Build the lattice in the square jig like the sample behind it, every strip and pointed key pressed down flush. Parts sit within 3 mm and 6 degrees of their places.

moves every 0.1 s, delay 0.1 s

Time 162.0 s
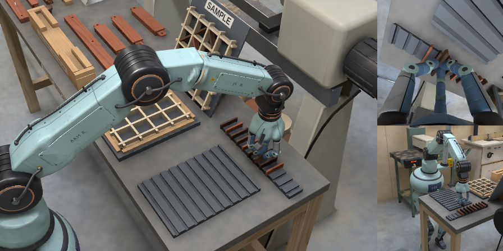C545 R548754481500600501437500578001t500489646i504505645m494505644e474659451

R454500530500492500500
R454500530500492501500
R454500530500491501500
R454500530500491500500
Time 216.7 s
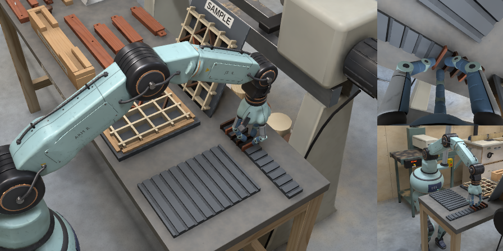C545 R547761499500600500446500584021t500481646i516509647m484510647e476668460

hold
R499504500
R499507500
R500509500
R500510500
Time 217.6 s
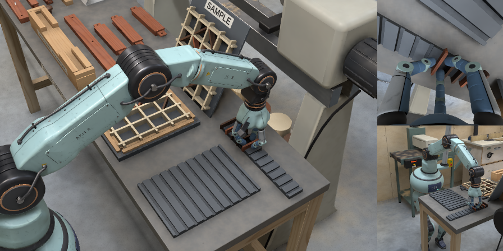C545 R547766499500600500446500584021t500481646i516509647m484509647e477670461

hold
Rt500504500i496497500m505497500
hold
Rt500504500i495497500m505497499
Rt500504500i495498500m505497499
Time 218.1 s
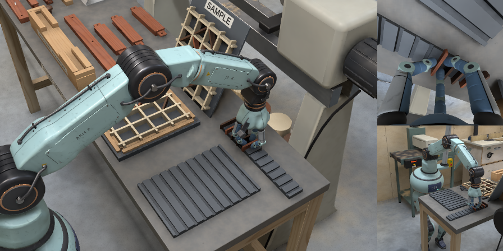C545 R547766499500600500446500584015t500484646i514508647m487508647e476670461

Rt500504500i495498500m505497500
Rt500499500i495497500
Rt500501499i498498499m501499499
Rt500512494i488492491m512492491
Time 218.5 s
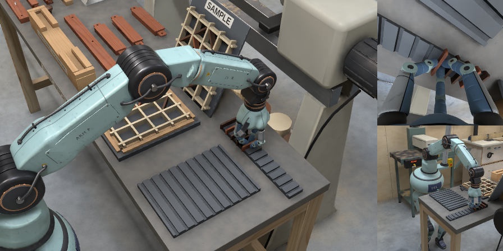C545 R547766499500600500446500584006t500485647i508506647m492506647e476670461

Rt500522488i477486481m523486481
Rt500527483i471482473m529482473
R500498500
R500493500m527483475
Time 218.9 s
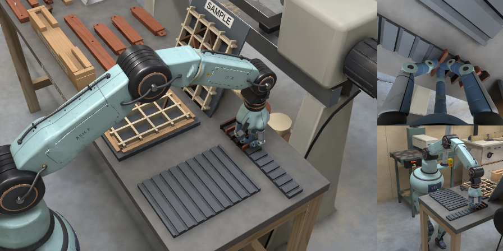C545 R547766499500600500446500584001t500488646i505504645m495504645e476670461

R500487500
R499482500
R495481502500501500500
R489481504500503500500
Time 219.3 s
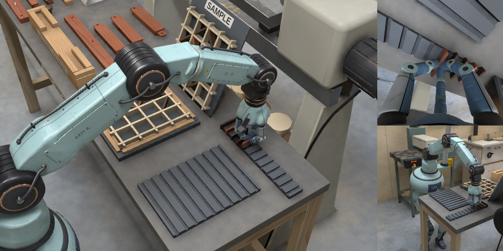C545 R547761499500600500446500584001t500489646i505504645m495505645e475667460

R480485507500506500500
R470491512500508500500
R460496516500511500500
R454499519500513500500
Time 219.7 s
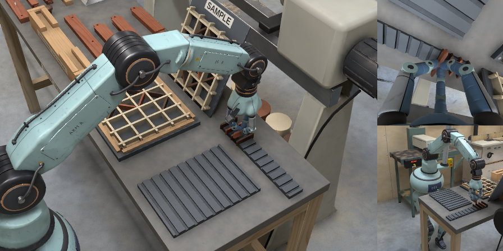C545 R538755502500600500453500588001t500489646i505504645m495505645e469659461

R451500520500514500500
R450500520500515501500
R450500521500515501500
R451500523500514501500
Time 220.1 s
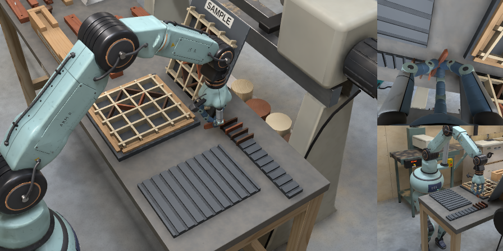C545 R517754511501600500473500596001t500489646i505504645m495505645e458649463

R451500523500514501500
R451500523500514501500
R452500524500514500500
R453500525500515500500
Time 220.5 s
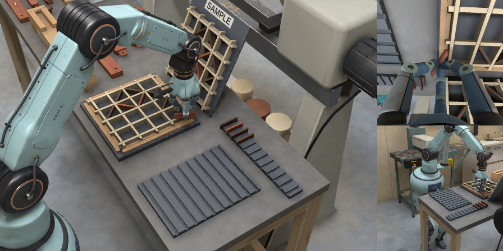C545 R495754521500600500494500600001t500489646i505504645m495505645e448643466

R457501523501514501500
R462501520501512501500
R471503516500509501500
R480504512500506501500
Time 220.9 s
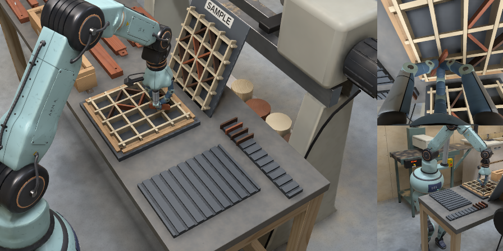C545 R476755531500600500515500599001t500489646i505504645m495505645e440641469

R488505507500503500500
R495506503
R498505501501501501500
R500504500
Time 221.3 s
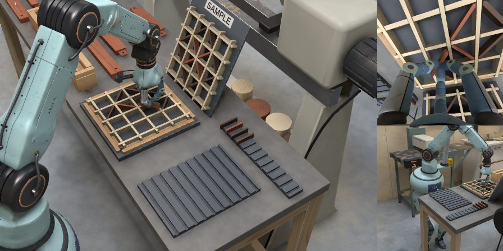C545 R470757534500600500521500598001t500489646i505504645m495505645e439642472

R500502499500500500500
R500501500
hold
hold
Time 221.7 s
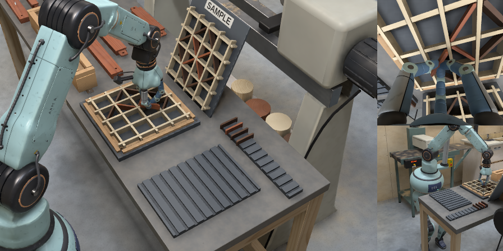C545 R469758534500600500521500598001t500489646i505504645m495505645e439643472

hold
R500502500499501501500
R500503500498502501500
R501504500
R501504500499500500500
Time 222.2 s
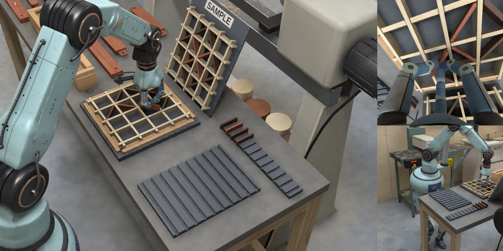C545 R469759534499600499523501597001t500489646i505504645m495505645e439643473

R500505500
R500505500
R500506500
R500506500
